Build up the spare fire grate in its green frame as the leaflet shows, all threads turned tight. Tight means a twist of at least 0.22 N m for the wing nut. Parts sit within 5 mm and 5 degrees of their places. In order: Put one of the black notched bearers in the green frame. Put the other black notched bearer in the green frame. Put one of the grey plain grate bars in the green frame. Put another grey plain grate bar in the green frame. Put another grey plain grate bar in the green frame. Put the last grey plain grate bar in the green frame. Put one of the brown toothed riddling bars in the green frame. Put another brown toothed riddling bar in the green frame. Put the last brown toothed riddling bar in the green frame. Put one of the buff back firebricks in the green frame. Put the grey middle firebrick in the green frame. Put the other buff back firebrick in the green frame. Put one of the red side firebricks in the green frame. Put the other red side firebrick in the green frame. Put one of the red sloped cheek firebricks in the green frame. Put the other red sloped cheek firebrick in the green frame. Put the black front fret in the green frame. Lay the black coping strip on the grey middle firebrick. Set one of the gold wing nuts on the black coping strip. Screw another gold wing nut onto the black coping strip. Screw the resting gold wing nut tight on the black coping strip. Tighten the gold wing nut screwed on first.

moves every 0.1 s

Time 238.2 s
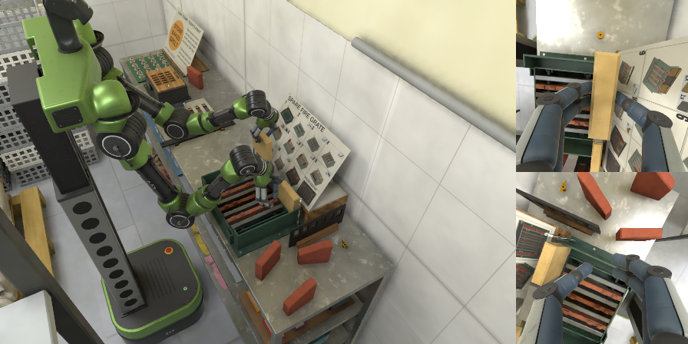C545 R512751468526595485448500415028t500477645i512522646m488522646e431762463 L503748550483597519587506550024t500523645i512482646m488482646e420729545

L498516500
L498519500
L498519500
L498520500
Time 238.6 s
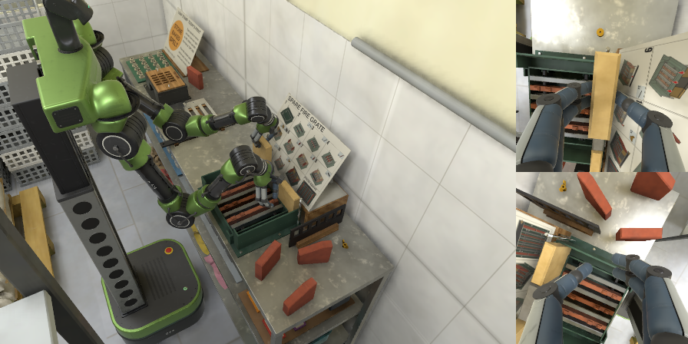C545 R512751468526595485448500415028t500477645i512522646m488522646e431762463 L503755550482597519587506550024t500523645i512482646m488482646e418731546

L498520500
L499520500
L498520500
L498520501
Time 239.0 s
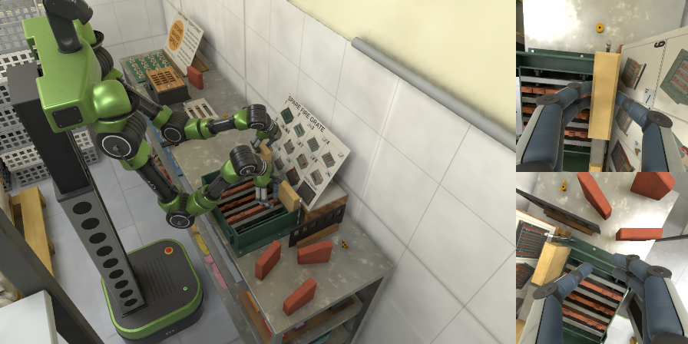C545 R512751468526595485448500415028t500477645i512522646m488522646e431762463 L504763550482597519587506550024t500523645i512482646m488482646e416733546

L498520501
L499519501
L498519500
L498518500
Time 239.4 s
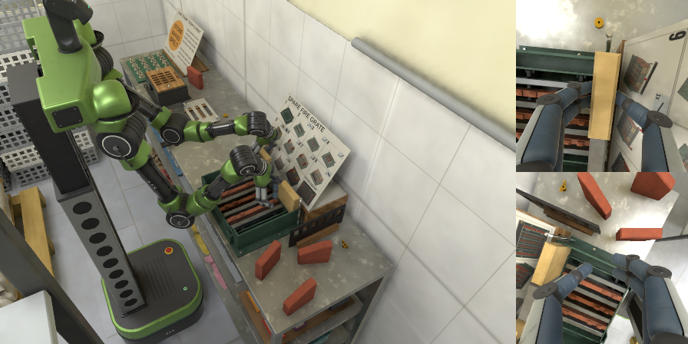C545 R512751468526595485448500415028t500477645i512522646m488522646e431762463 L504771550482597519587506549024t500523645i512482646m488482646e415735546

L498517500
L498513500
L498507500
L498502500
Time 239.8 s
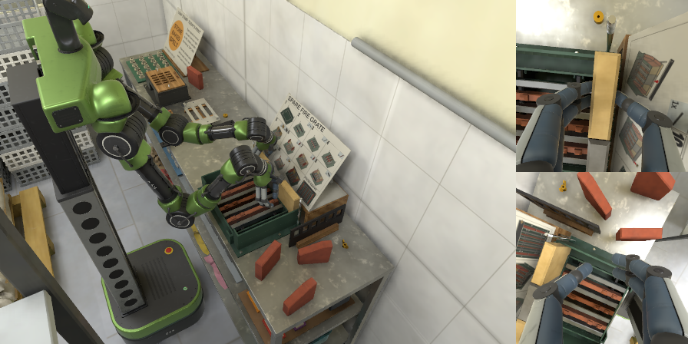C545 R512751468526595485448500415028t500477645i512522646m488522646e431762463 L503777550482597519587506550024t500523645i512482646m488482646e414737547

L499499500
hold
hold
L499501500t500484495i500514495m500514495
Lt500495499i500505499m500505499
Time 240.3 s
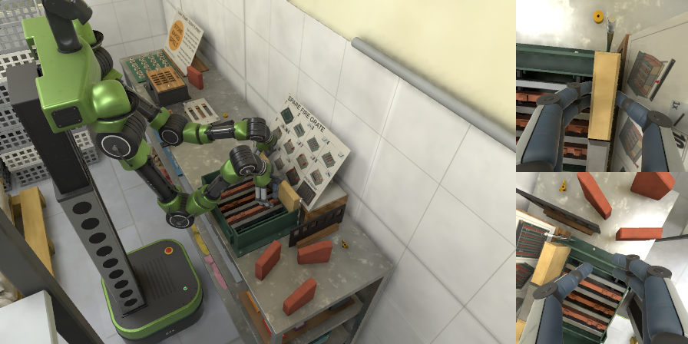C545 R512751468526595485448500415028t500477645i512522646m488522646e431762463 L503777550483597519587506550024t500523645i512481646m488482646e414736547

Lt500501500i500499500m500499500
Lt500502500i500498500m500498500
Lt500503500i500497500m500497500
Lt500503500i500497500m500497500
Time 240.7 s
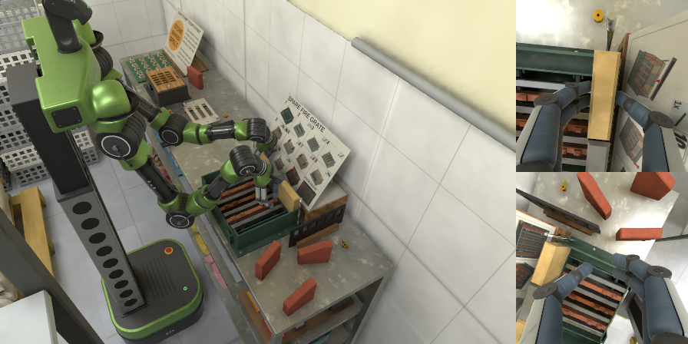C545 R512751468526595485448500415028t500477645i512522646m488522646e431762463 L504778550483597519587506549030t500526645i512478647m488478647e414736546

Lt500503500
Lt500500499i500496500m500496500
Lt500499500
Lt500500501
